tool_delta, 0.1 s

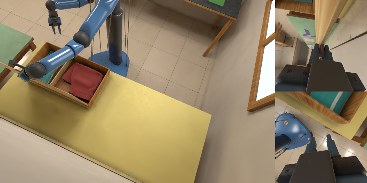R -581 1237 1046, -4 95 -32, -95 -13 -27, 32. L -569 923 476, -69 67 28, -41 -4 -91, 15. Base. Camera 1403, 8 92 39, 100 -9 0

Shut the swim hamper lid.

R500500500 L500500500498499500499 B500500500
